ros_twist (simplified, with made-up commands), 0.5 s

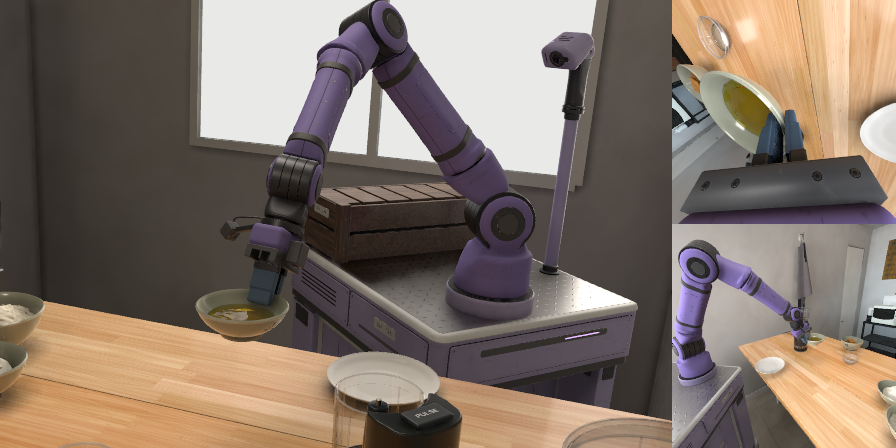R 424 -692 1110, 28 -37 -88, -55 69 -47, 7. Camera 1406 -1115 1513, -85 47 -25, 47 88 6

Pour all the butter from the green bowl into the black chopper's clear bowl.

twist: {linear: {x: 0.220, y: 0.072, z: 0.028}, angular: {x: -0.09, y: 0.15, z: 0.28}}
gripper: {position: 0.000}
